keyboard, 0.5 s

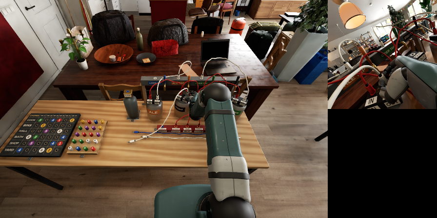R 162 723 771, -56 30 77, 81 -1 59, 2, tips 16 35 105, 18 58 108, 6 45 63. Base. Camera 949, 0 76 65, 100 0 0

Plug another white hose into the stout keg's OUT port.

> d1 f12 s1 j1 x2
